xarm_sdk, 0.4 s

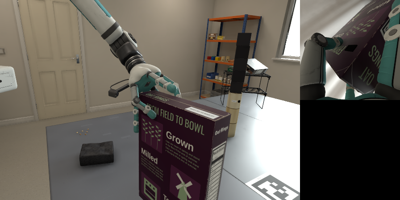R 686 188 428, 63 -45 -64, 58 82 0, 60, tips 0 -38 146, 106 -34 135, 21 31 146, -22 31 146, -98 -32 141. Camera 773 -269 607, -25 92 -31, 96 27 2
arm.set_servo_cartesian([686.5, 188.2, 427.7, -179.7, 50.6, 145.1])
arm.set_gripper_position(321)
arm.move_thumb(0.0, -37.5, 146.2)
arm.move_index(105.9, -34.3, 135.4)
arm.move_middle(21.3, 31.3, 146.2)
arm.move_ring(-21.8, 31.4, 146.4)
arm.move_little(-97.8, -32.2, 141.4)

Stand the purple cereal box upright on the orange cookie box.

arm.set_servo_cartesian([697.7, 280.3, 418.4, -179.7, 50.8, 157.3])
arm.set_gripper_position(242)
arm.move_thumb(0.0, -7.1, 130.6)
arm.move_index(99.3, -32.5, 140.1)
arm.move_middle(9.3, 6.3, 135.2)
arm.move_ring(-8.8, 5.4, 134.4)
arm.move_little(-99.2, -32.7, 140.8)
